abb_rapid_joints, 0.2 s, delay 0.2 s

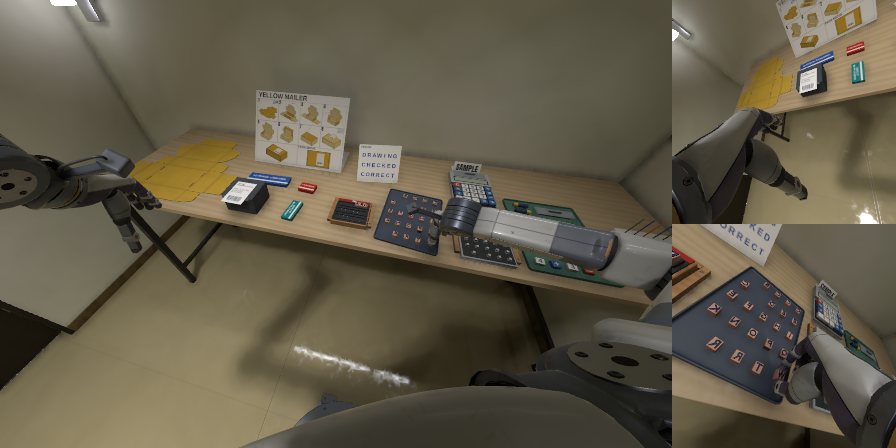R joints 39 78 -58 118 -145 74 -93, 481 -427 35, 0 0 -100, 78 -62 0, 5, tips 15 32 124, 16 59 125, 6 43 72, -10 41 64, -21 39 57. L joints 65 57 -42 121 61 -97 49, 518 260 257, 0 0 -100, -100 0 0, 96, tips 15 12 123, 21 -106 124, 4 -106 125, -13 -107 122, -28 -104 102. Torso joints 642. Base. Camera 127 -21 574, 66 -18 -73, -26 -96 0
T_ROB_R: MoveAbsJ [38.6,77.6,-57.6,117.8,-145.4,73.5,-93.1], vmax, fine, tool0;
T_ROB_R: g_MoveTo 4.6;
T_ROB_R: Set_thumb [14.9,31.6,124.0];
T_ROB_R: Set_index [15.8,59.0,125.0];
T_ROB_R: Set_middle [6.2,43.4,71.9];
T_ROB_R: Set_ring [-9.7,40.6,64.0];
T_ROB_R: Set_little [-21.5,39.5,57.4];
T_ROB_L: MoveAbsJ [65.0,57.1,-41.8,121.4,60.8,-97.3,48.8], vmax, fine, tool0;
T_ROB_L: g_MoveTo 96.0;
T_ROB_L: Set_thumb [15.0,12.0,123.1];
T_ROB_L: Set_index [21.1,-105.6,124.2];
T_ROB_L: Set_middle [4.0,-106.2,125.3];
T_ROB_L: Set_ring [-12.6,-106.9,121.5];
T_ROB_L: Set_little [-28.2,-104.4,102.2];
Set_torso [641.8];
Set_base [0.0,0.0,0.0];

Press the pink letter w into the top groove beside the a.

T_ROB_R: MoveAbsJ [47.0,66.5,-55.4,113.1,-143.0,83.9,-100.1], vmax, fine, tool0;
T_ROB_R: g_MoveTo 0.0;
T_ROB_R: Set_thumb [16.7,48.5,118.5];
T_ROB_R: Set_index [18.8,43.0,119.0];
T_ROB_R: Set_middle [6.2,43.5,67.3];
T_ROB_R: Set_ring [-9.7,40.6,59.5];
T_ROB_R: Set_little [-21.0,39.7,54.1];
